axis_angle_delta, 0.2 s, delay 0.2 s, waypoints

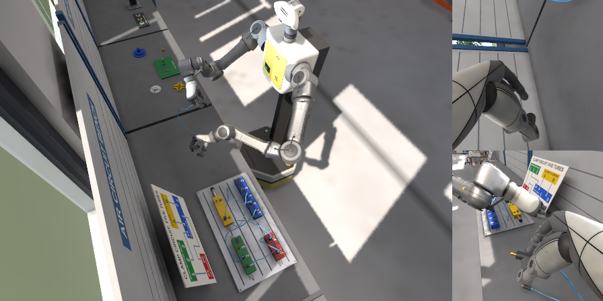R 572 10 280, -42 34 -84, 63 78 0, 1, tips 18 38 121, 19 62 123, 7 49 68, -11 47 60. L 722 240 184, 64 30 -71, -43 90 0, 15, tips 16 -29 122, 18 -73 123, 7 -47 80, -11 -43 72. Base. Camera 886 1014 1406, -23 -49 -84, -91 41 0

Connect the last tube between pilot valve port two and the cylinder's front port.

right position: 1.6 2.1 10.2; rotation: 0.23 0.14 0.96 1.1; gripper: 0.0; thumb: 0.1 1.1 -0.4; index: 0.3 -1.1 -0.6; middle: 0.0 0.0 -0.2; ring: 0.0 0.0 -0.1
left position: 0.1 0.0 0.0; rotation: -0.42 0.13 0.90 0.7; gripper: 1.6; thumb: 0.0 0.0 0.0; index: 0.0 0.0 0.0; middle: 0.0 0.0 0.0; ring: 0.0 0.0 0.0
base: 0.0 -0.1 0.0
